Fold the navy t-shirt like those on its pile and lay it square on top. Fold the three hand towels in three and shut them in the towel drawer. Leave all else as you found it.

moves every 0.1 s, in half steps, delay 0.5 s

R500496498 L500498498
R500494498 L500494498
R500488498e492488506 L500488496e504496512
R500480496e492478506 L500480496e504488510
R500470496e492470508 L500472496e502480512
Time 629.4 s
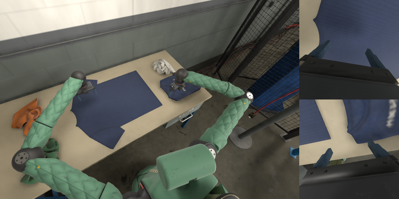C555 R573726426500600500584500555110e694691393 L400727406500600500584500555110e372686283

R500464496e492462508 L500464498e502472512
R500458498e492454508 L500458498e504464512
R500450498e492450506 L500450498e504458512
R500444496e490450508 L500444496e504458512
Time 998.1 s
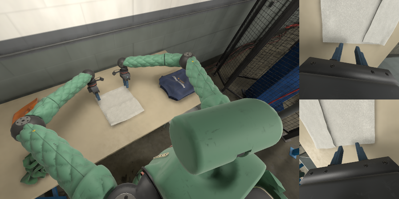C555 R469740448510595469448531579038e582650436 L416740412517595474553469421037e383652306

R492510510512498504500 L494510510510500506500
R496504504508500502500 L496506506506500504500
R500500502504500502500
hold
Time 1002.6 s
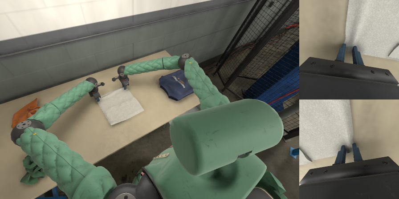C555 R464756455500600500444500583021e580652436 L409756419500600500556500417021e381656303

R506504494500500500494 L504504490498500500494
R506504494
hold
hold
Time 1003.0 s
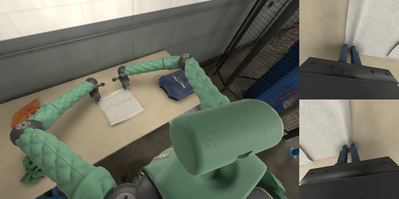C555 R464756455500600500444500583012e581652436 L410756418500600501556501417012e381656302

hold
R504498496 L502500494
R506494494502500500500 L504494492500500502500
R508484492504500500500 L506484490502500502500
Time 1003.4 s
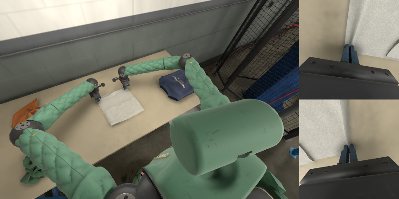C555 R465756454499600500445500583005e581652436 L411756418500600501556500417004e381656302

R510470490504500502500 L508472488504500502500
R513458484504500502500 L511460484504498504500
R517452479506500504500 L517452477504498504500
R521448473508498504500e516476503 L521446473506500506500e490478486
R523446469508500506500e522472503 L523446467508500506500e487474484
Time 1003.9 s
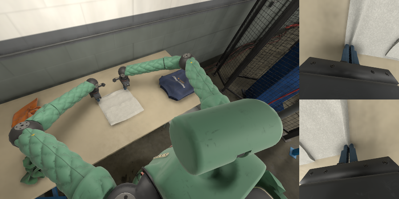C555 R465756453499600501445499583005e582652436 L411756417500600501556501417003e381656301

R527446463512500508500 L527446461512500510500
R531450457518500511500 L529450457516500511500
R534450451520500513500 L534452451520500513500
R536456447520500513500 L534456447520500513500
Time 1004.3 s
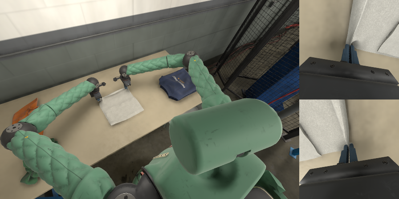C555 R468747450497600504445495583005e587647437 L414747414497600504556505417003e378652297

R536468447522500513500 L536468445521500515500
R534484449520500513500e534500499 L534482449521500515500
R534496451523500515500 L534496451523500515500
R532504453525500517500 L530504455525500515500e495516480
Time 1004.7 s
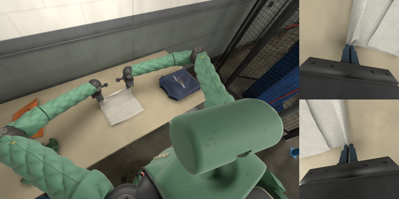C555 R474736442490598516445482582005e597640438 L420736406490598515555518419003e373645289

R533512457525500515500 L531512457523500515500
R531516457523500515500 L531516457523500517500
R529518457523500517500 L528518455525500517500
R531520457525500517500 L528520455525500517500
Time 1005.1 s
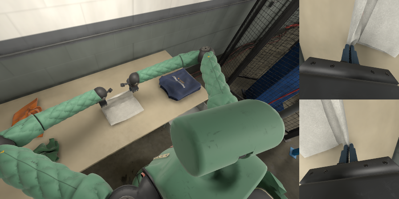C555 R480731432482594529448466578005e608637438 L426731396480594528553534422003e369643280

R529522459525500515500e506544494 L529522459525500517500
R529528459527500515500 L529528459525500517500
R527532461525500515500 L527532459525500515500
R527534461525500515500 L525534461523500515500e512552500
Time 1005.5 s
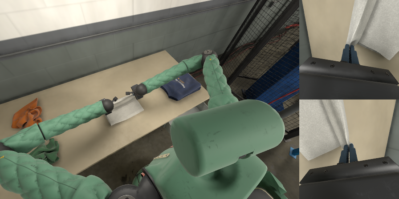C555 R488734422469583546454445569005e615642437 L434734385469583546547556431003e368647275

R523534467523500515500 L523534467521500515500
R521534471518500513500 L519532471518500513500
R517526477514500510500 L515528475514500510500
R511520482512500508500e488528494 L511520480512500508500
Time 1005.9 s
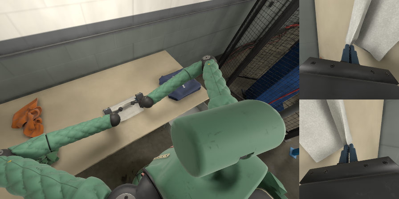C555 R494739413460569560461428557005e618652435 L439739377459569560539572443003e368657271

R508512488508500506500 L508512488508500506500
R506508490506502504500 L504508492504500504500
L502502496
hold
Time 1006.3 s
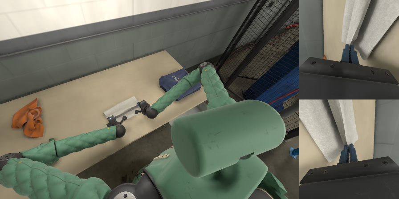C555 R498747407454556569469417546005e619664432 L444747370454556569531583454003e371668270

hold
hold
R502498498500500500515 L502498498500500500517
L502498496
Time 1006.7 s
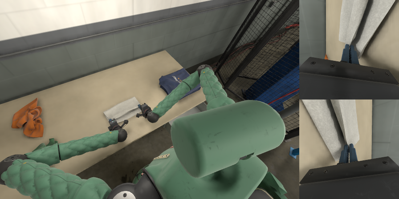C555 R499750404452550572472413542005e618669431 L445750368452550572528586458003e372673270

hold
R502496496 L502496496
hold
R502498496 L502498496
hold
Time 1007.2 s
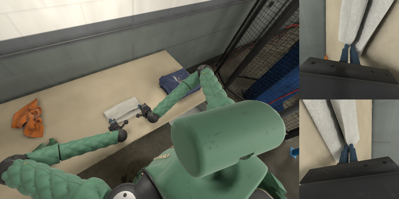C555 R500750404452550572472413542005e618670431 L445750368452551572528586458018e372673270

R502498498 L502498498
hold
hold
hold
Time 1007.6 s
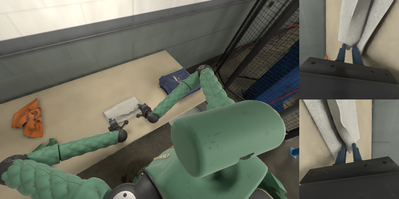C555 R500750404452550572472413542020e618670431 L446750368452551572528586458020e372674270

R504498494 L504498494
R506498490 L506498490
R509496484 L509496484e504502504
R515496477 L515496477502498502500e502504506
R521496469500498500500 L521494471
R523494465 L525494467500500500500
R523490463498498498500e500498500 L525492465498500498500
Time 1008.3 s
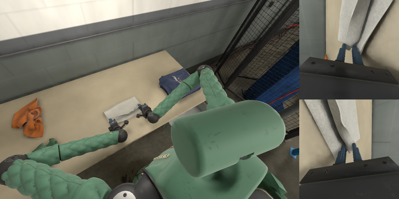C555 R500750404452550572472413542020e618670431 L446750367452551572528586458020e372674270

R521488463494500494505 L523488465494500496504
R517480465488500490500 L525480469488500492500
R515474467484500489508 L523472473484500489505e492478502
R513468470480500487500 L523466477482500487500
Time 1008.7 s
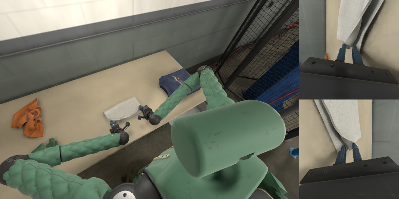C555 R503750400452550572472413542020e620671430 L448750364451550572528587459020e373675270

R509468474480500487503 L519468481480500487503
R503472482480500487500 L516476487480500487500
R498482486480500487503 L510484496480500487500
R496490492480500487500e490468508 L508490502480500487500
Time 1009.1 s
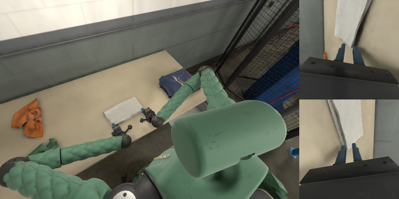C555 R507747392454555569469417546020e621671431 L454747356453555569531584455024e373676268

R494494496482500487503 L506492504480500487505
R494494496482500487500 L506492504480500487500
R494494496480500487500 L506494504480500487500e496476510
R492494498480500487500 L506494508482500487500
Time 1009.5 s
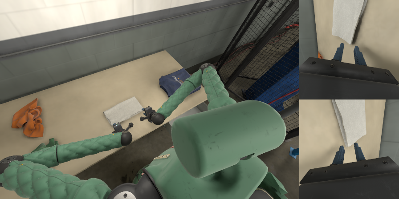C555 R509741387459569560461428557031e622665432 L458741352459568560538573444032e371671269

R490494500480500487505 L504496510482500487505
R490494500480500487500 L502496510480500487500
R488496502480500487500 L500496512480500487503
R486496506482500487500 L501496516479500485500e501478516
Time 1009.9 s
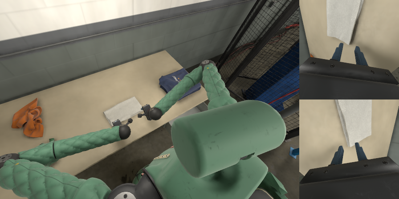C555 R508740386467580549455441566037e620660433 L459740353466580549545560433037e370667270

R484496511482500487505 L499496518482500487500
R482496513480500487500 L497494522482500487500
R480496515480500487500 L495496524482500487504
R480496515484500489500e474484505 L495496524484500489500
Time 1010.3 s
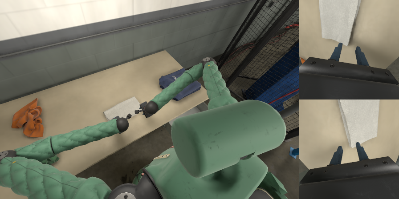C555 R506739386475590536450456574042e619655435 L460740355474589537550545426042e370662272

R482496513486500490503 L495498522486500490500
R484496513490500492500 L495496520488500492500
R488496510492500494500 L497496516492500494500
R492498508494500496500 L498498510494500496500
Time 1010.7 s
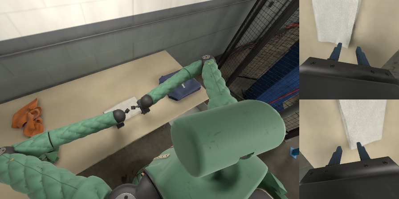C555 R502739388485596522446473580047e616651436 L460739360484596523554528421045e370658275

R494498504496500498500 L498498504
L500498500
hold
hold
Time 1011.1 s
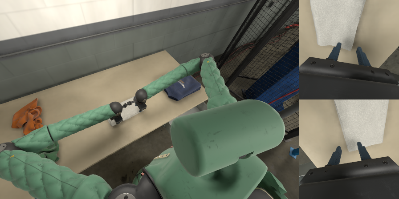C555 R498739392492599512444486582050e612648436 L458739365491599512556515418049e370657278

hold
R502506498 L500506500500500498500
R500516500 L498516500
R500530500 L498530500
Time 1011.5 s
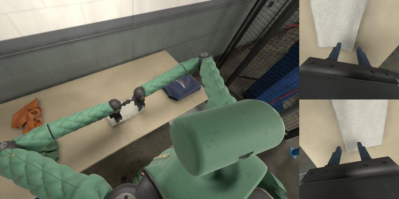C555 R497739393494599508444490582050e611648437 L458739367493599509556512418049e371656279

R500542502 L498542500
R500548502 L498546500500502500500e508520510
R500544502 L498544500
R500534500e486516498 L498534502500500498500
R500522500 L500524500
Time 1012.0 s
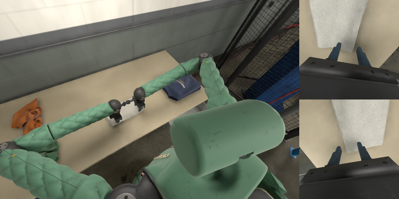C555 R497741393494599509444490582050e611649436 L458741367494599509556511418049e371657279

R500508500 L500508498500500500500
hold
hold
hold
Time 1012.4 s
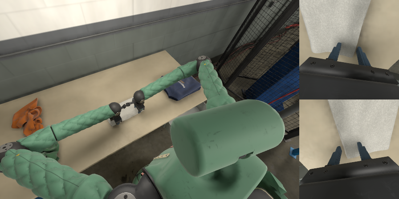C555 R497751394494599508444490582050e610655436 L457751367494599509555511417049e372661280

R500500498 L500500500
R500502498 L500502498
R500504498 L502504498
R502502498 L502504498
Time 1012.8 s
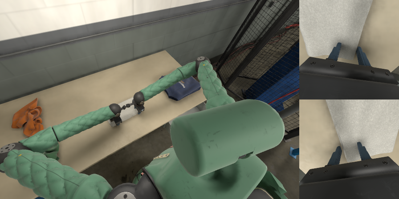C555 R497754394494599509444490582050e609656436 L457754367495599509555510417049e372663280

R502502498 L500506498
R500504498 L500504498
hold
L500504498
hold
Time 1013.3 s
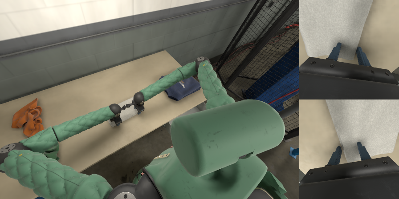C555 R497755394494599509444489582050e609656436 L457755368495599509555510417049e372664280

R502502498
hold
hold
R500502498500500498495 L502502498500500500496
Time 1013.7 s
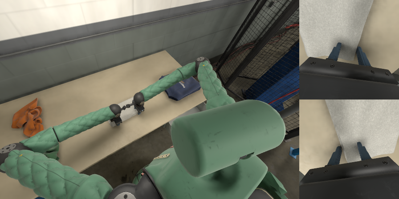C555 R497755394494599509444489582050e609657435 L457755368494599509555510417048e373664280

L500502498
R500502500500500500490 L500504500498500500490
R500504500 L500504500
R500504500498500498495 L500502498500500498497
R500502502 L500504500500500498500
R500504500500500500496 L498504500498500500494
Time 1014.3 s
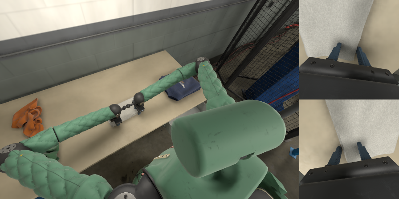C555 R497755394494599509444489582050e608657435 L457755368494599509555511417048e373664280

R500504502
R500504502500500498494 L500504498498500500495
L498504500
R500504500498500498496 L498506498500500498494
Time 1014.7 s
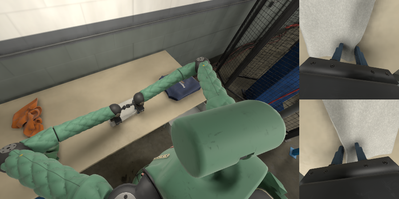C555 R496755395494599509444489582035e608657436 L456755368494599509555511417036e373664280

R500504502 L498504498
R500504502500500500494 L500504498498500500495
R500502502
R500504502500500500494 L498504500498500500493
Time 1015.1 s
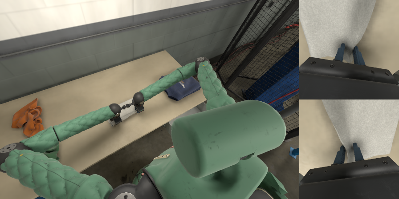C555 R496755395494599509444489582026e608657436 L456755369494599509555511417027e373664280

hold
R498504502500502498493 L498504500498500500492
R498504504500502498493 L498504500500500500492
L496504500500500500494
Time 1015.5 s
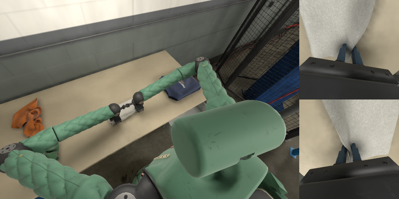C555 R495755396494599509444489582018e608656436 L456755369494599509555511417019e373664280

R502502502 L498504500500500500494
R502502502500500500500 L498504498498500500494
L498504498
hold
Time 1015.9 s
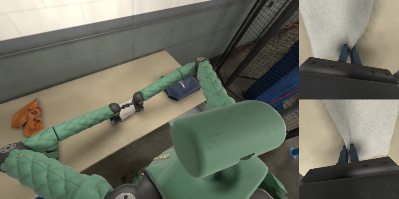C555 R495755396494599509444489582009e608657436 L456755370494599509555510417012e373664280

R502504500
hold
R502502500
R500498502 L498498498
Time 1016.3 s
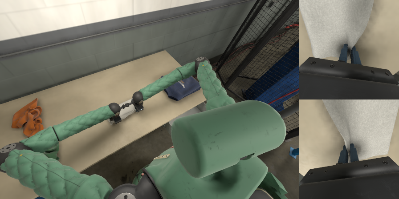C555 R495755396494599509444489582009e608656436 L455755370495599509555510417012e373664280

R500492504 L496492500502500502500
R498478506502500502500 L494478504
R496464508504500504500 L494464506504500504500
R494448510506500504500 L494446508506500506500
R494434510506500504500 L494432508506500506500
R496424506506500504500e502460506 L492424506504500506500e494462504
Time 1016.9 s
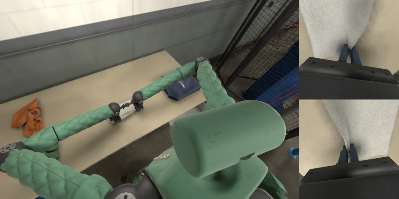C555 R495755397494599509444489582009e608656436 L455755370495599509555510417012e373664280

R496418506 L494418504504500504500e494454506
R498416506 L496416504
R498416504 L496416504
R498414502 L498414502
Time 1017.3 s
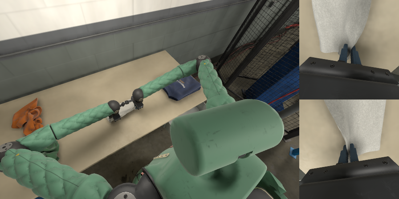C555 R493746399492599512444486582008e609653436 L454746372492599512555515418011e372661280

R500416500e500460502 L500416498
R504414496e504458502 L502414494
R508416492e504458502 L506418490
R510416486 L508416486
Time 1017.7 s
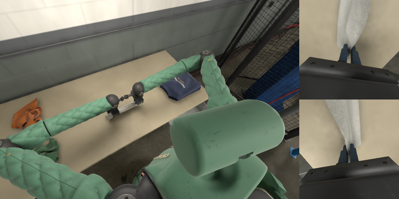C555 R493729400490599514445483582008e611644437 L453729374491599514555517418011e370651280

R511416482 L511416482
R515424479 L513424480
R515432479 L513432480e500466502
R513444480 L513444480
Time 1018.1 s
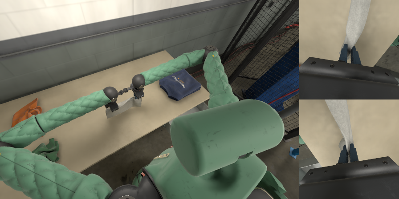C555 R493712400490599514445483582008e613635437 L453712373490599514555517418011e369643279

R511456484 L509456482
R508472488 L508472486
R506482492 L506480492
L502490496
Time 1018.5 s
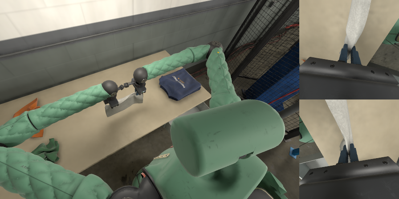C555 R495695397490599514445483582008e616626437 L455695370491599514555517418011e368635278

R502496498
hold
hold
hold
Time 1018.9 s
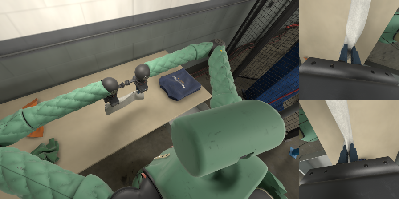C555 R497687394490599514445483582008e617622436 L457687367490599514555517418011e368629277

hold
hold
hold
B500500498
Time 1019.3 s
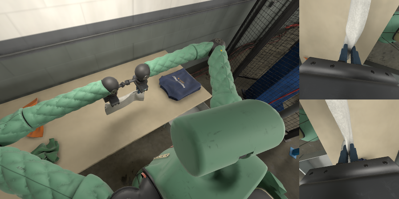C555 R497686394490599513445483582008e617621436 L457686367490599514555517418011e368628277

B500500492
B500500483
B500500472
B500500462
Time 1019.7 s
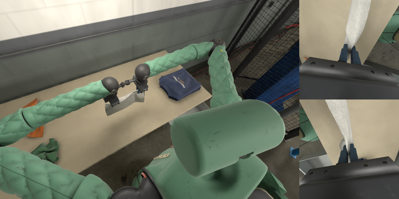C555 R497686393490599513445483582008e617621436 L457686367490599514555517418011e368628277

B500500452
B500500444
R504498500502502500500 B500500436
B500500430
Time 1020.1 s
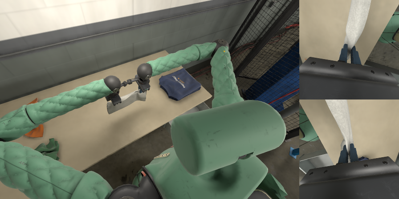C555 R502686395491599514448483584008e622621435 L461687370491599514552517416011e368629282

B500500424
B500500422
B500500418
B500500417
